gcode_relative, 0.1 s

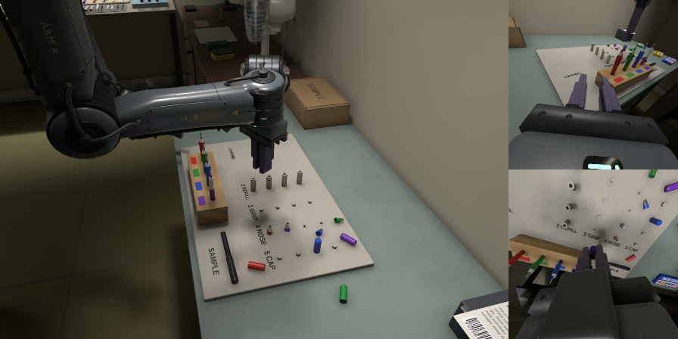R 329 -82 931, 0 0 -100, 53 -85 0, 13. L 161 197 876, 80 -57 -20, -58 -82 0, 26. Base. Camera 176 -724 1409, 17 78 -60, 98 -20 0

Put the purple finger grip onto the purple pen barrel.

T1 G91 G1 X-24.1 Y2.2 Z11.1 A0.0 B0.0 C0.0 S8.3
